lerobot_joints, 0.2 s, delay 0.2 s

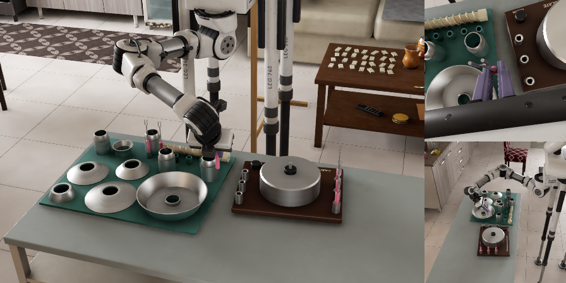R joints 29 101 -96 89 -50 105 -124, 654 133 160, -58 -5 -81, -9 100 1, 9. Torso joints 668. Base. Camera 1915 576 1024, -80 -29 -53, -32 95 -4
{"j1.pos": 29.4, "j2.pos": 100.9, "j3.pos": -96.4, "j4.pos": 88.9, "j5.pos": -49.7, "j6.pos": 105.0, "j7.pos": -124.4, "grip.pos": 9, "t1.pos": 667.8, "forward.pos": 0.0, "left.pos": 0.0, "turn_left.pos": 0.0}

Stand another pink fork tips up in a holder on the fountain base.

{"j1.pos": 15.4, "j2.pos": 99.9, "j3.pos": -102.3, "j4.pos": 71.8, "j5.pos": -50.1, "j6.pos": 104.9, "j7.pos": -130.5, "grip.pos": 0, "t1.pos": 668.0, "forward.pos": -0.1, "left.pos": 0.1, "turn_left.pos": 0.0}
